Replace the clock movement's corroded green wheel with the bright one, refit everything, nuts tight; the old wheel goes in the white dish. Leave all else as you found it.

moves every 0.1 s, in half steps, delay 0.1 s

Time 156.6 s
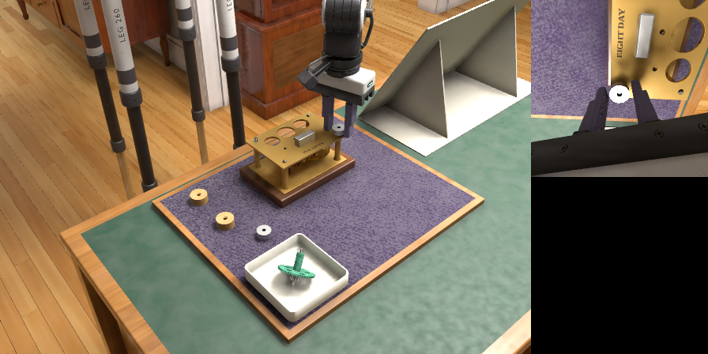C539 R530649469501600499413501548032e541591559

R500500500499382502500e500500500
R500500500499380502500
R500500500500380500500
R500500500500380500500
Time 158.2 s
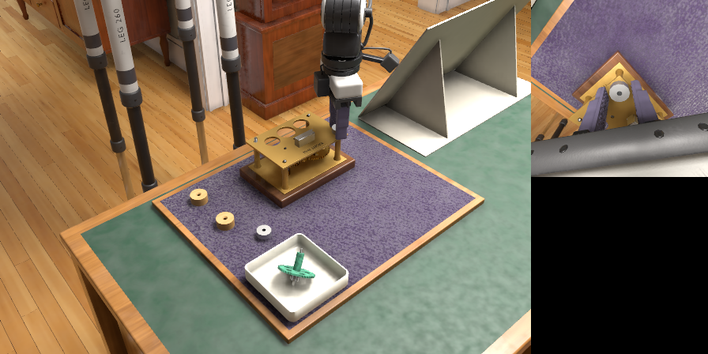C539 R530649469501600499517499401031e540586559

hold
hold
hold
R500500500500524500500
R500500500500570500500
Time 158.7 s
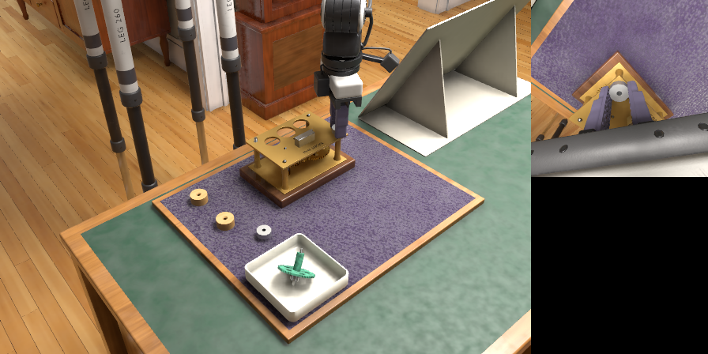C539 R530649469501600499517499401023e540587559

R500500500500606500500
R500500500500618500500
R500500500500620500500
R501500498500620500500
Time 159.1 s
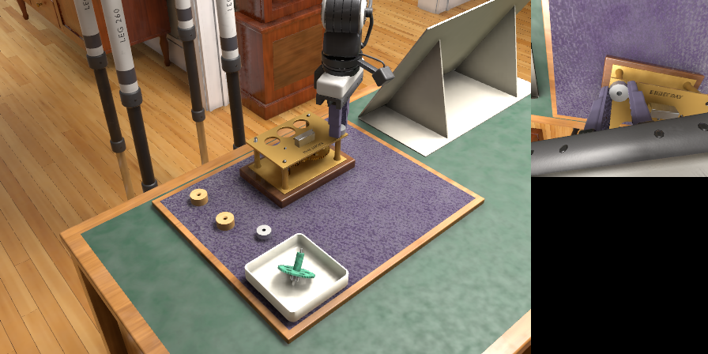C539 R530649469500600499445499416023e540588559

R501500498500620500500
R501500498500618500500
R499500497500620500500
R499500497498620499500
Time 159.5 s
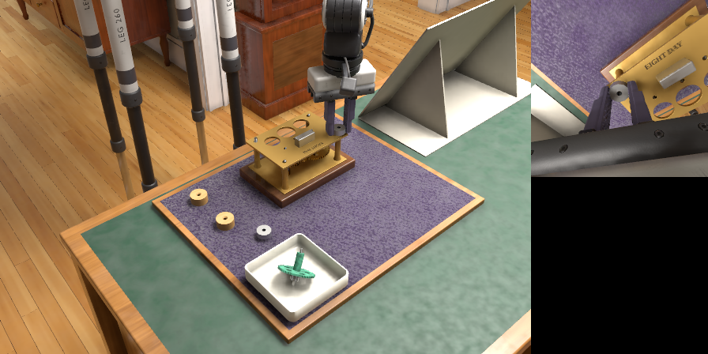C539 R530649469500600499403500476023e541590559

R499500497498620499500
R499500497498620499500
R499500497498620499500
R499500497498620499500
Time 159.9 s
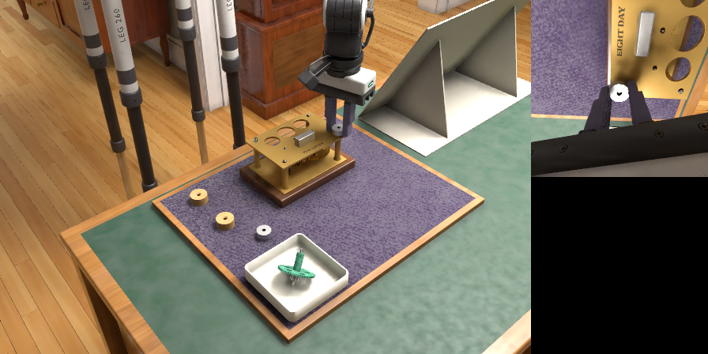C539 R531650469500600499425500566023e541591559

R496500499498620499500e501512498
R496500499498620499500
R496500499498620499500
R496500499500620500500
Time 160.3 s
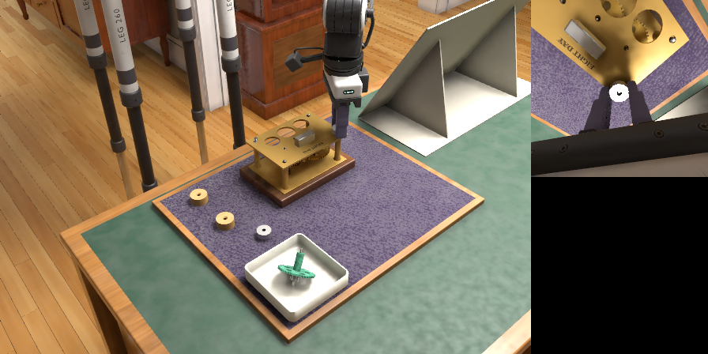C539 R531650469500600499500501600023e541593559

R496500499500620500500
R496500499500620500500
R497500501500596500500
R498498499500554500500
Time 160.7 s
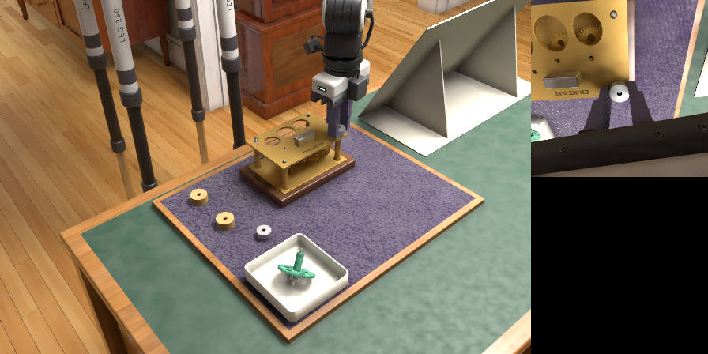C539 R530650469501600499573500568025e541594559

hold
hold
hold
R498500499498502499511
hold
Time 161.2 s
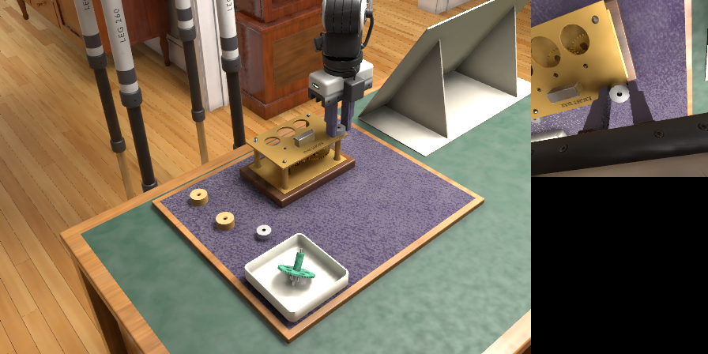C539 R530650469500600500582500557025e541594559

hold
hold
hold
hold
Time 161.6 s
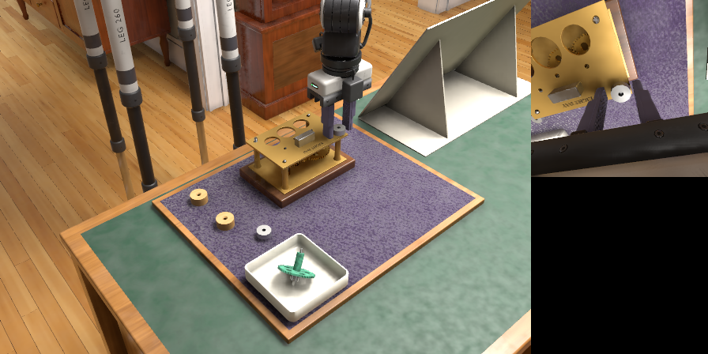C539 R530650469501600499582500557036e541594559

R501486498500498500500
R501462498500496500500
R492442488500482500500
R477436472502458501500
R459452450502430501500
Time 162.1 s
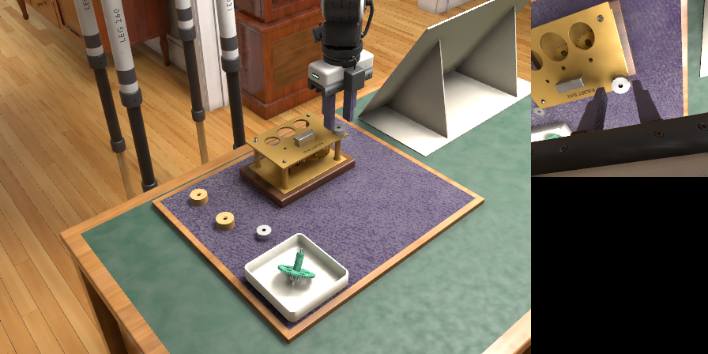C539 R530643468501600499579500561036e540591558

R447482432500406500500
R440510423500392500500e473500416
R437524420500388500500
R437530420498386499500
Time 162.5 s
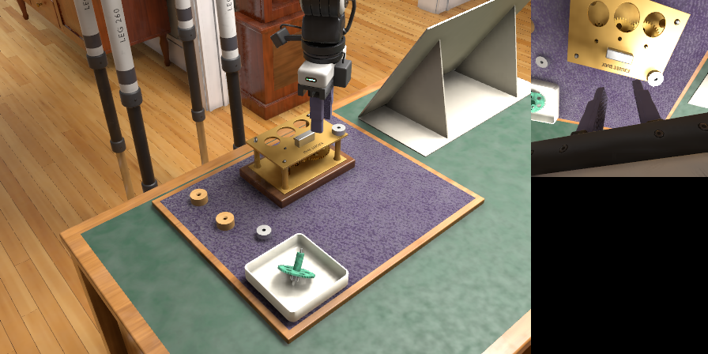C539 R521637457501600499539500592036e536586544

R437532420498386499500
R438534418498386499500
R438538418498386499500
R442546424498392499500
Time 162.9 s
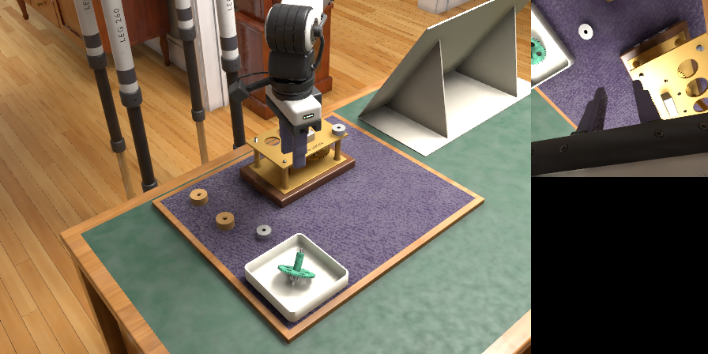C539 R506644438500600500451500587036e527588526

R447560432497402501500
R462566449497426501500
R479564470498458499500
R494546489498484499500
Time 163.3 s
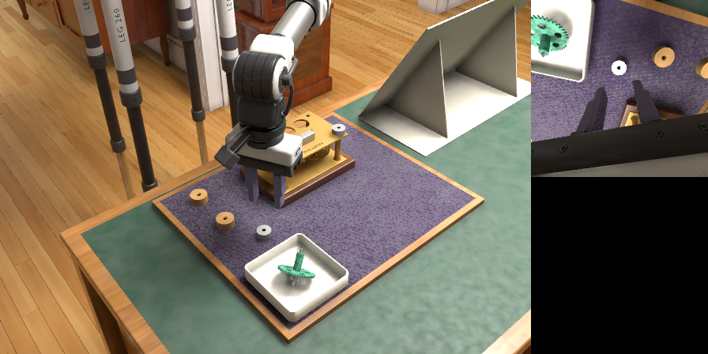C539 R496654425500600500409500541036e517593512

hold
R500504500
R500500500500500500500
hold
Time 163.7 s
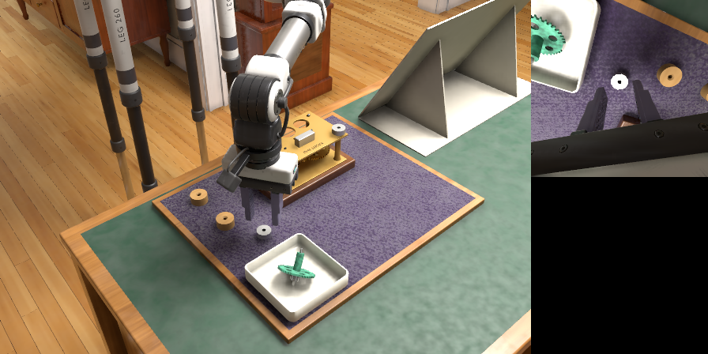C539 R495661423500600499405501530036e515596511

hold
R500516500500508500500
R500534500500512500500
R500544500500510500500
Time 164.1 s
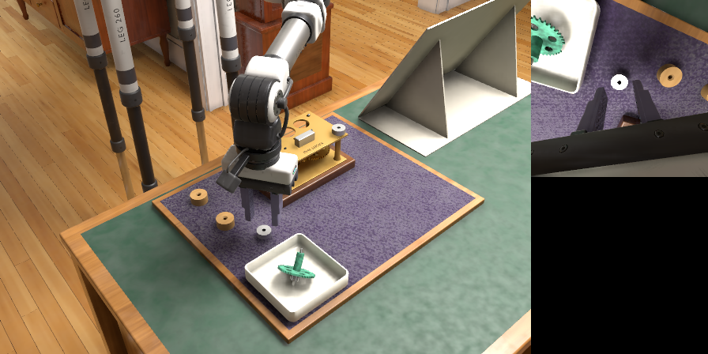C539 R494662423500600499405501530036e515597511

R501540498
R501524498
R500510500
hold
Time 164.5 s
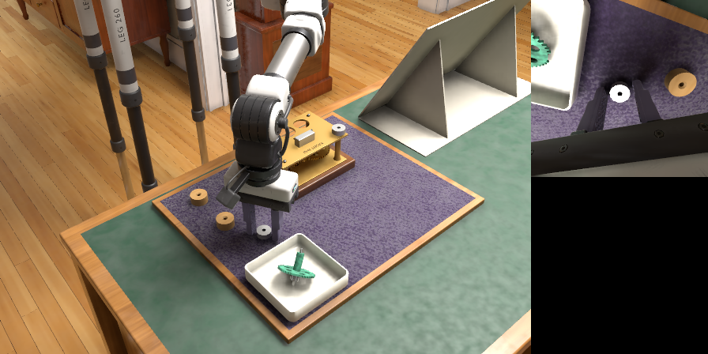C539 R495670422500600499407501536036e515600510

hold
R500482500
R500464500
R500456500
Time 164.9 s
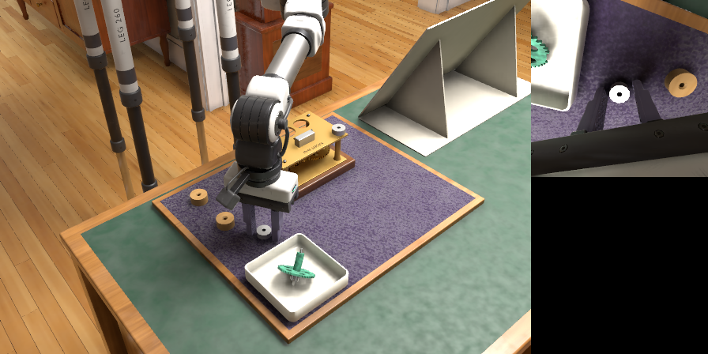C539 R495669423500600499407501536036e515600510

R500460500
R500476500
hold
hold
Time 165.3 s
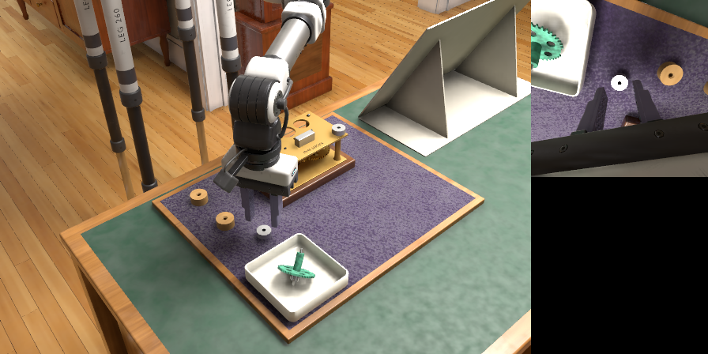C539 R494662422500600499407501536036e515596511

hold
R500516500
R500534500
R500544500
R500540500
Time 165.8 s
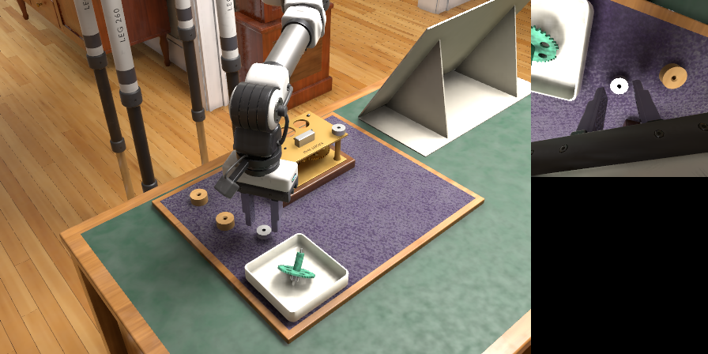C539 R494665423500600499407501536036e515598510

R502524501
hold
R500500500
hold
R498500499500500500464
R500500500
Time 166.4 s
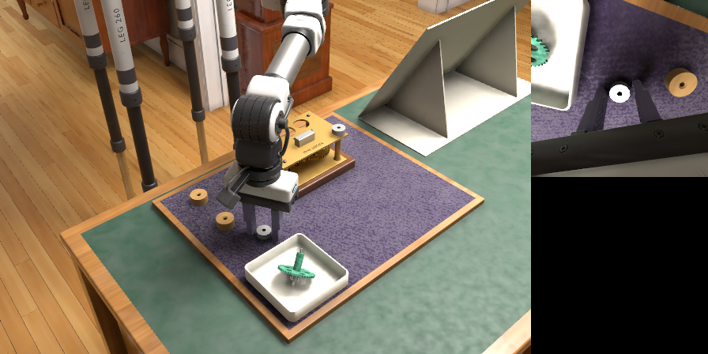C539 R495670423500600499407501536036e515600510

hold
hold
hold
hold
R500496500
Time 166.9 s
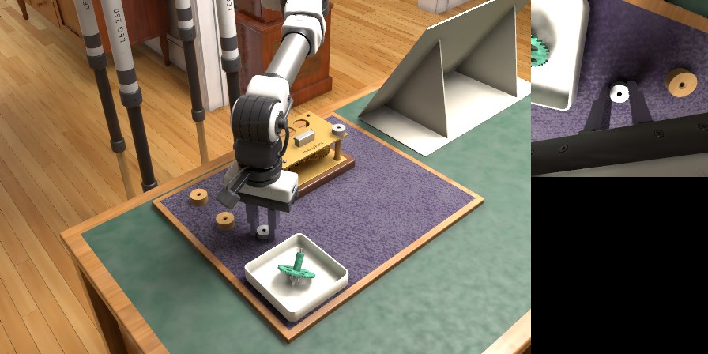C539 R495670423501600499407501536024e515600510

R499480504500492500500
R499458513500480500500
R498442532500452500500
R496436548500424500500
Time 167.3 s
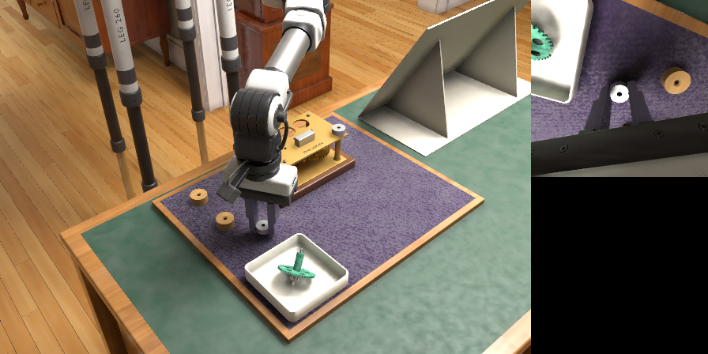C539 R494666424501600499405501530023e516598511

R496440559500404500500e538464547
R494448564502394501500
R495456567501392503500
R493458566501392503500
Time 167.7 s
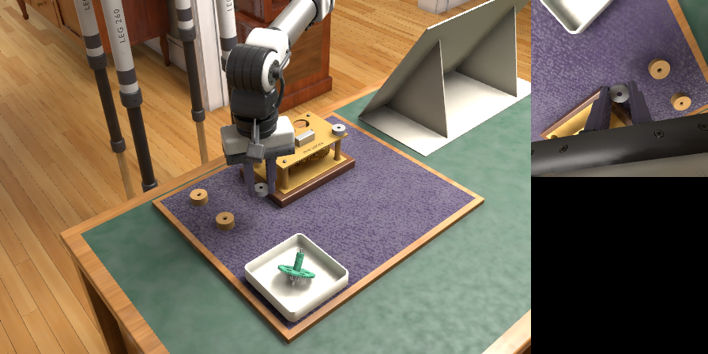C539 R494655433501600499403501477023e523590520

R495460567502392501500
R494460564502392501500
R496462565502392501500
R494464564500392500500e518462552
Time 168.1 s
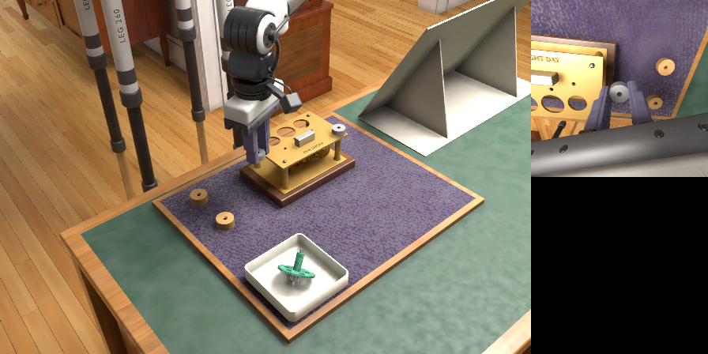C539 R493646448501600499455499411023e529582531

R494474564500394500500
R496486559502402501500
R497506542502430501500
R497520525502460501500
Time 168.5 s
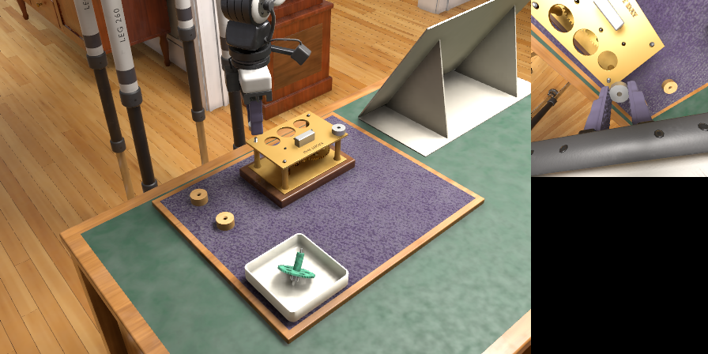C539 R492640461501600499527499404023e532574542

R498520510502482501500
hold
R500500500
hold
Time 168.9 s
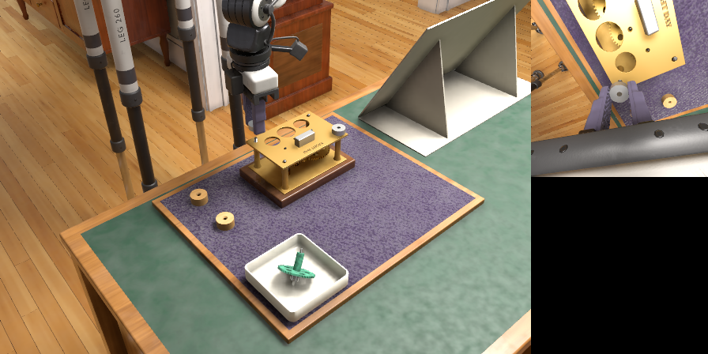C539 R491643464500600500545500411023e533574544

R500502500
R499514497
R499528497498500499500
R498530499
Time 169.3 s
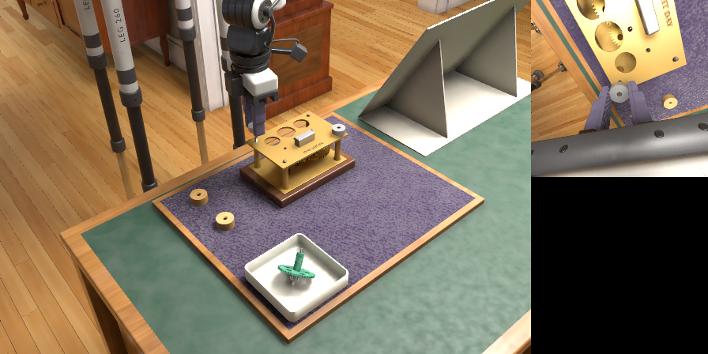C539 R491645464500600500545500411023e533574544

R499524502
R500512500
hold
hold
R500504500500546500500
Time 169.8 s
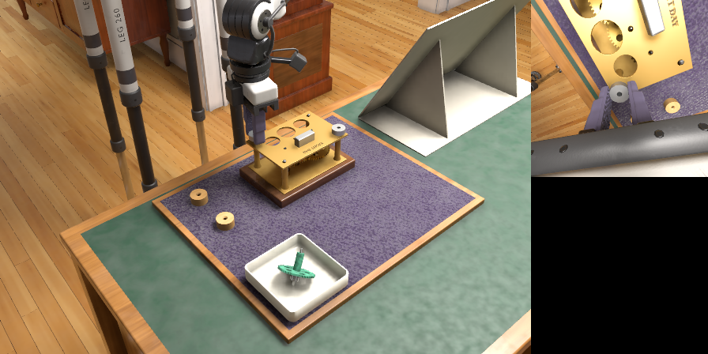C539 R491649464501600499545499411023e533576543

R500504500500592500500
R500504500500614500500
R500504500500616500500
R500504500500618500500
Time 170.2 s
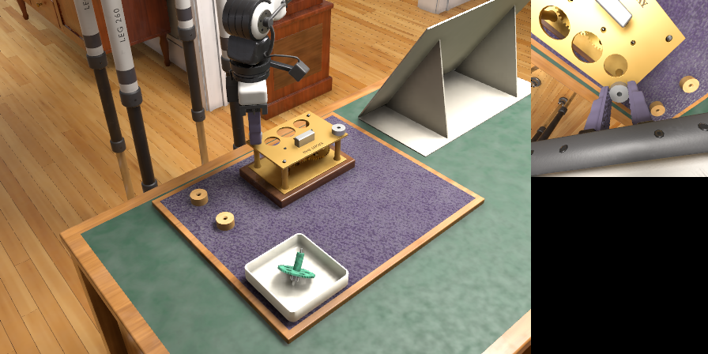C539 R491649464501600499506499400023e534579543

R500504500500618500500e506528500
R500504500500618500500
R500504500500616500500
R500504500500616500500
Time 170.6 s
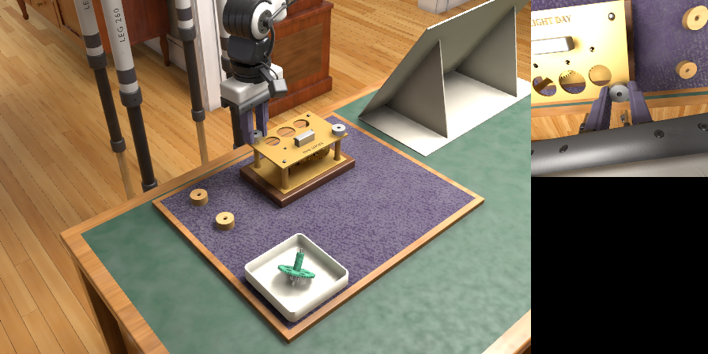C539 R491649464500600499423500436023e535583543

R500504500500618500500
R500504500500618500500
R500504500500618500500
R501504498500618500500
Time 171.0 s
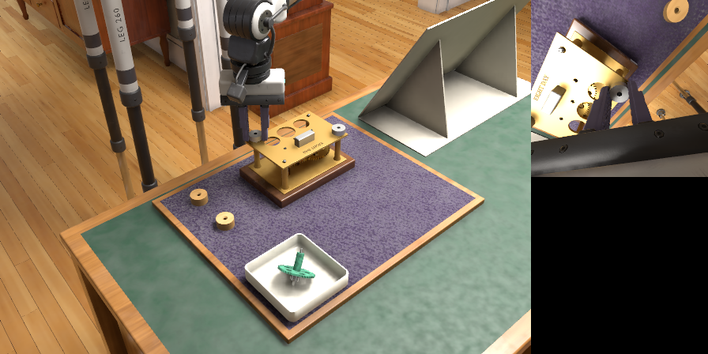C539 R491649464500600499401500513023e536586543

R501504498500618500500
R501504498500616500500
R501504498500616500500
R501504498498618499500
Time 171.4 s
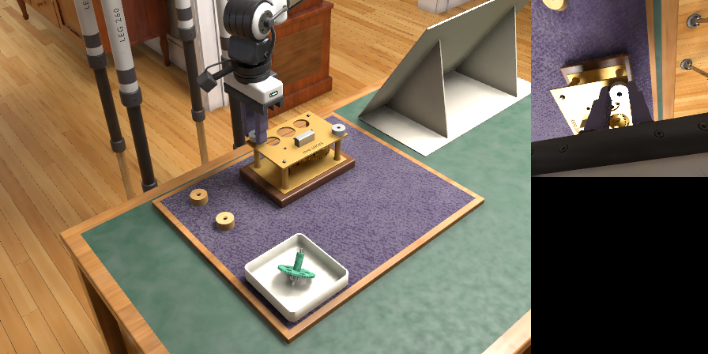C539 R491649464500600499443501582023e536588543

R499504497498618499500
R499504497500618500500
R499504497500618500500e500518496
R499504497498618499500
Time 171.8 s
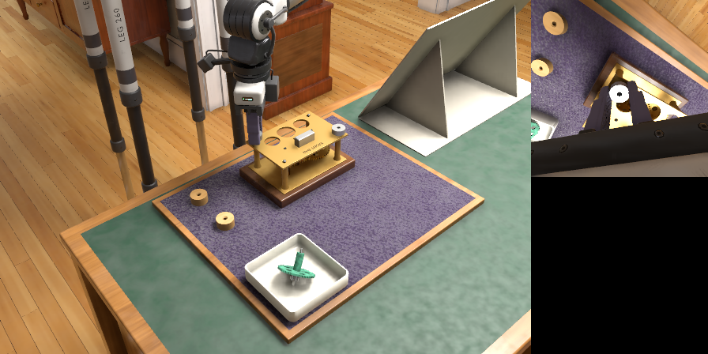C539 R491649464500600499522501598023e536590543

R499504497498618499500
R499504497500616500500
R499504497500616500500
R499504497498618499500
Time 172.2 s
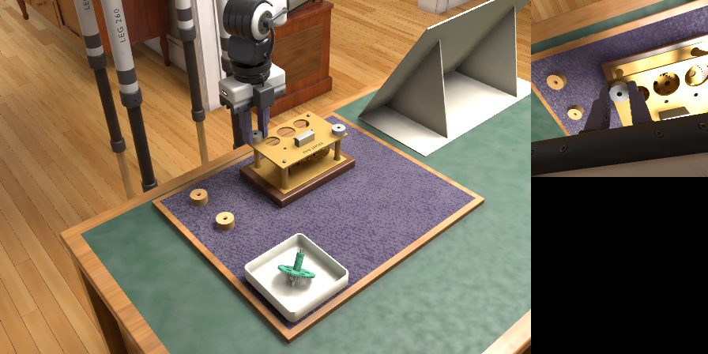C539 R491649464500600499581500558023e536593543

R498504499498610499500
R498504499500572500500
R498504499500530500500
hold
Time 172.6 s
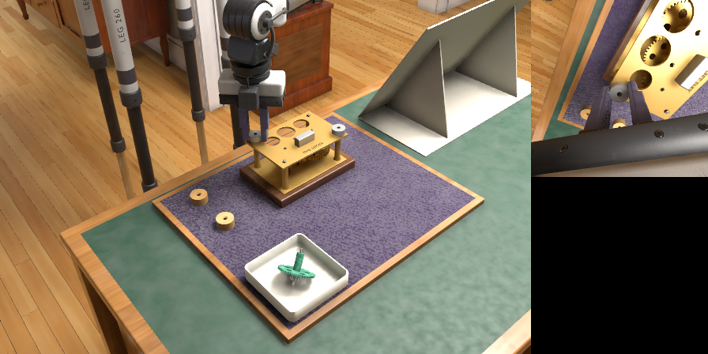C539 R491649464500600499598499482023e536594543

hold
R498504499500500500510
R498504499500500500509
hold
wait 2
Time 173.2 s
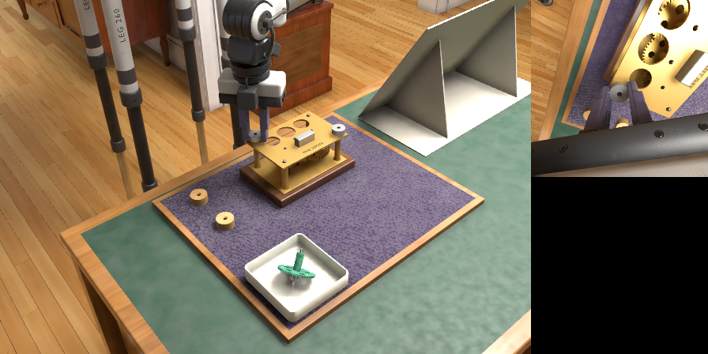C539 R491649464500600499598499479027e536594543

hold
R500500500500492500500
R501500498500454500500
R501500498500410500500
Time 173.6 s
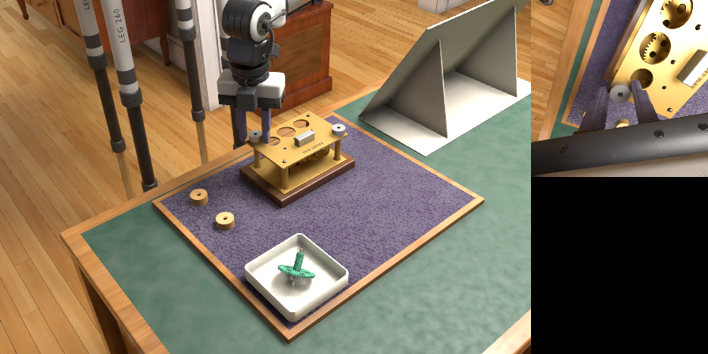C539 R491649464500600499598499480032e536594543

R500498500500388500500e500498500
R499498502500382500500
R500500500500382500500
R502500501500382500500
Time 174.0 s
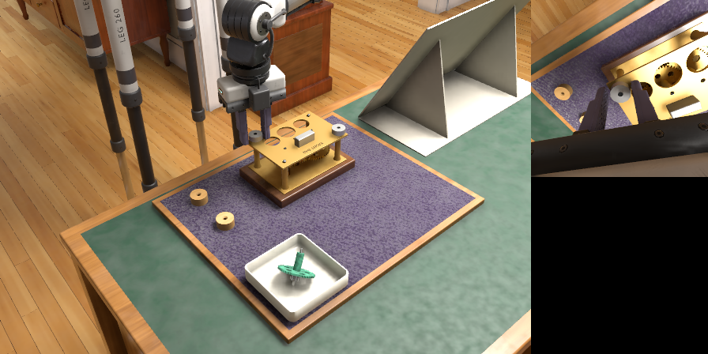C539 R491649464501600499586500550032e536593542

R500500500499382502500
R500500500500382500500
R500500500500382500500
R500498500500382500500e501496503
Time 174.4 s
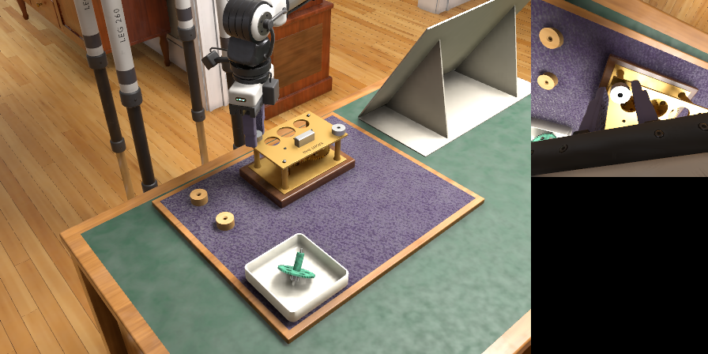C539 R491649464500600499520501598032e536591543

R500498500500382500500
R500500500500382500500
R500502500500382500500
R500500500500382500500
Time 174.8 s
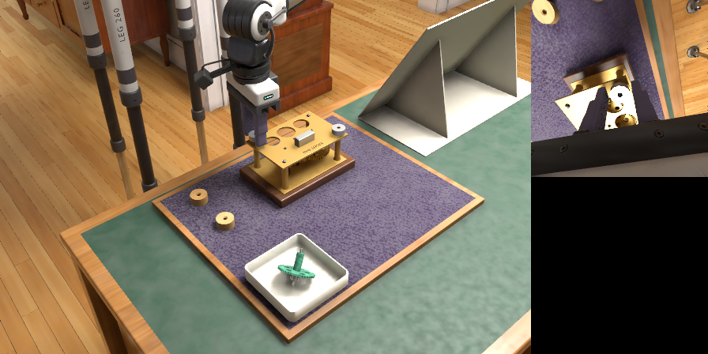C539 R491649464500600500440501580032e536589543

R502498501500382500500
R500498500498382499500
R500500500498382499500
R499500502500382500500e499492502
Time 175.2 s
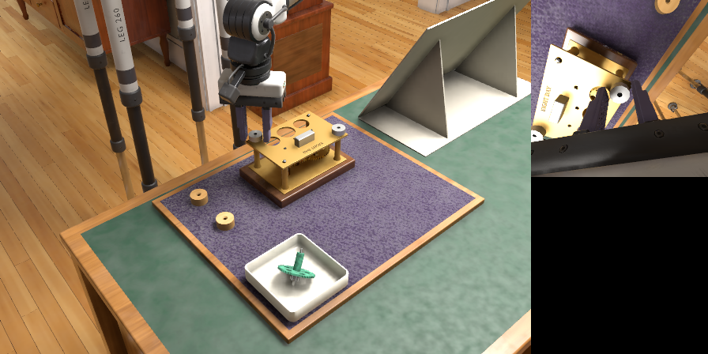C539 R491649464500600499402500519032e536586543

R500500500500380500500
R500500500500380500500
R500498500500382500500
R502498501500382500500
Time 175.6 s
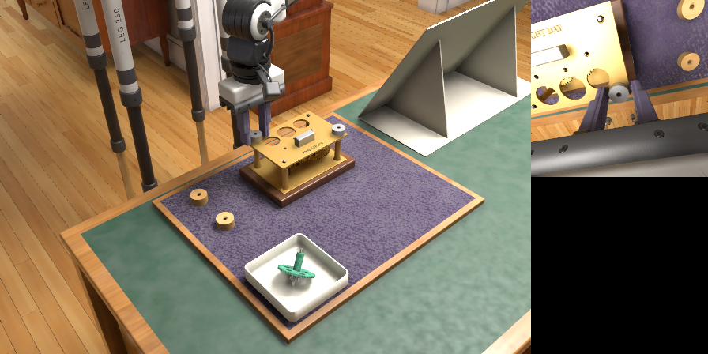C539 R491649464501600499428500430032e535583543

R500500500500382500500
R500500500500382500500
R500500500500382500500
R500498500500390500500e497488501
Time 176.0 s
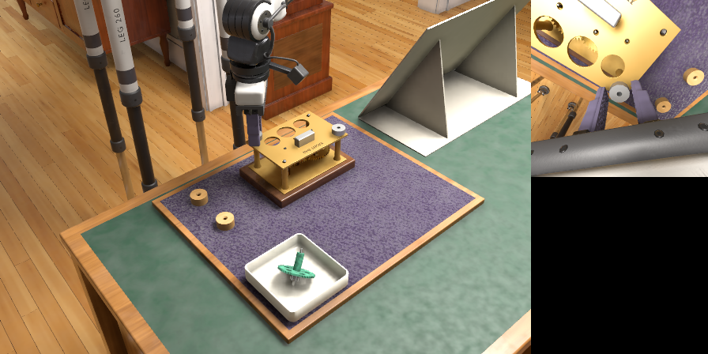C539 R491649464501600499504499400032e534578543

R500500500500428500500
hold
R500500500
hold
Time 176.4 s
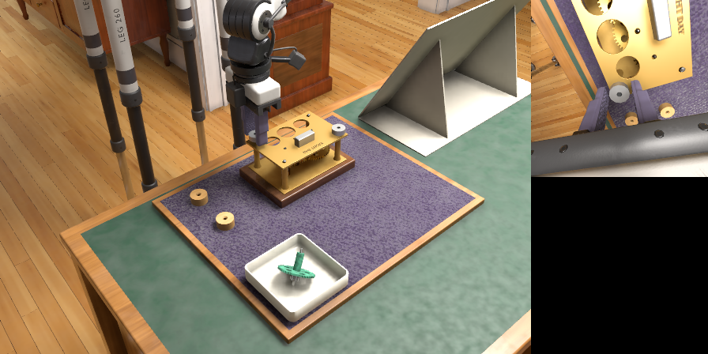C539 R491649464501600499555499416032e534577543

R500500500500500500468
R500500500
hold
hold
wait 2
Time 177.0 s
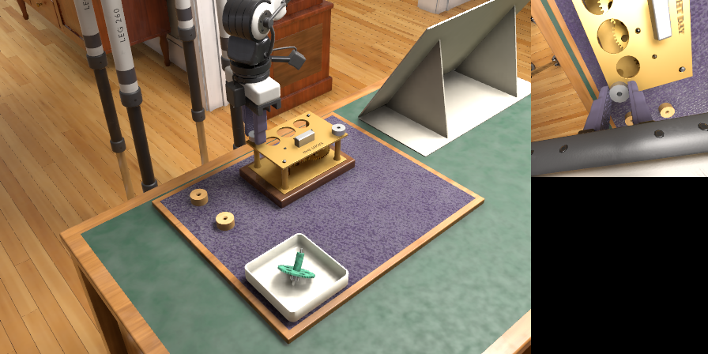C539 R491649464501600499554499416024e534577543

R500500500500508500500
R500500500500548500500
R500500500500590500500
R500500500500612500500
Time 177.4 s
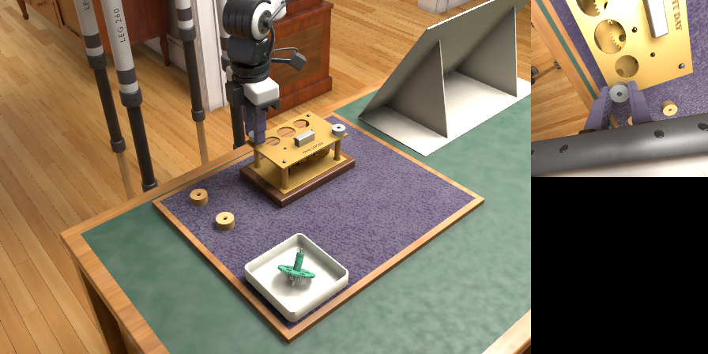C539 R491649464501600499543499410023e534577543

R500500500500618500500
R500500500500618500500
R500500500500618500500
R500500500500618500500
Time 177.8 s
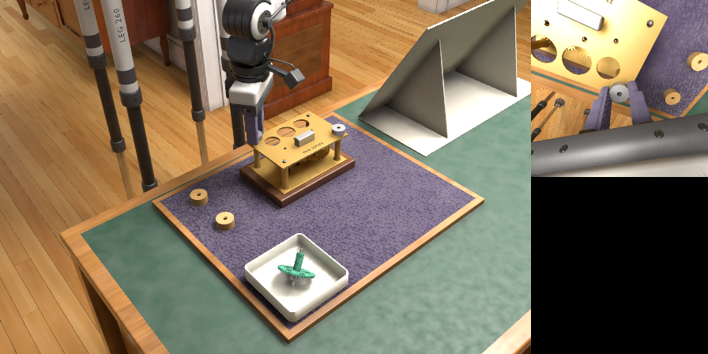C539 R491649464501600499463500407023e535581543

R500500500500618500500
R500500500500618500500
R500500500500620500500
R500500500500620500500
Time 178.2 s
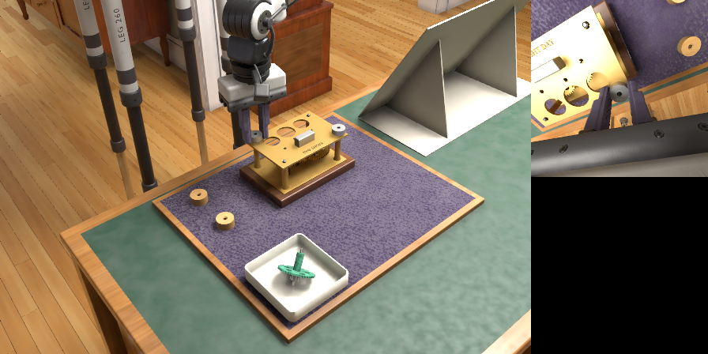C539 R491649464501600499410500456023e535584543

R500500500500618500500
R500500500500618500500
R500500500500618500500e503522499
R500500500500618500500
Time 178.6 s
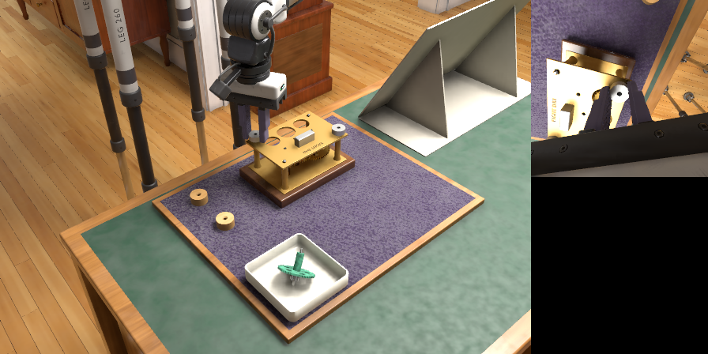C539 R491649464500600499412501548023e536587543

R498500499500618500500
R498500499501618498500
R498500499500618500500
R500500500500618500500
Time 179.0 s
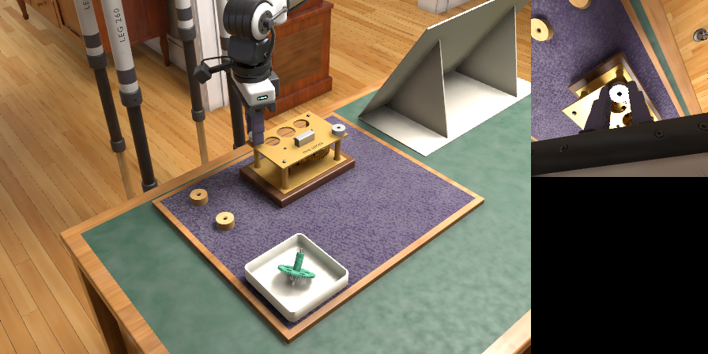C539 R491649464500600499477501597023e536590543

R500500500500618500500
R498500499500618500500
R498500499500618500500
R498500499500620500500
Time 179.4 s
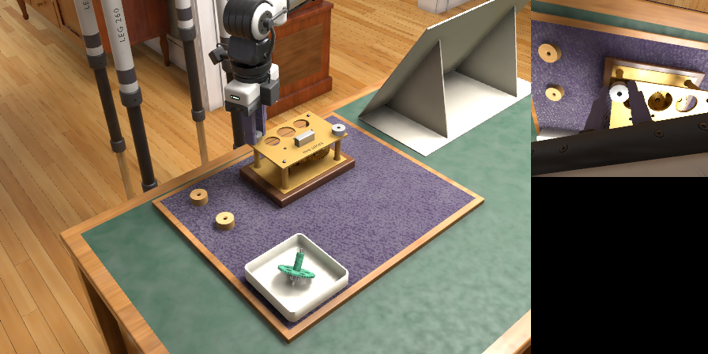C539 R491649464500600499558500582023e536592543

R498500499500620500500
R498500499500618500500
R498500499500610500500
R498500499500572500500
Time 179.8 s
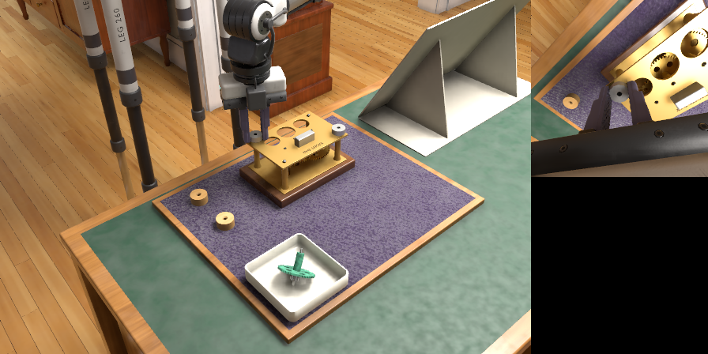C539 R491649464500600499599500511023e536593543

hold
hold
hold
R498500499500500500510
R498500499498500499509
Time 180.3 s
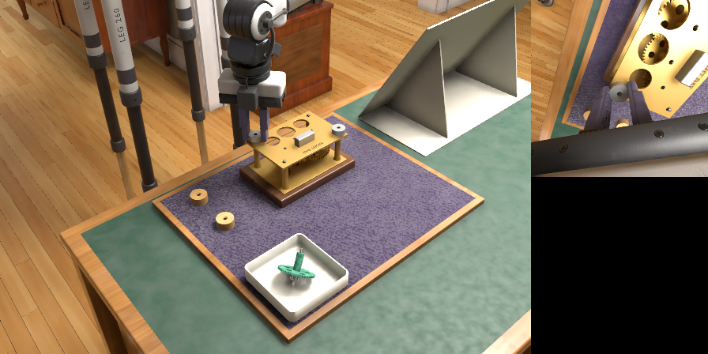C539 R491649464500600500598500479023e536594543

hold
hold
R502500501500474500500
R502500501502430501500e499502497
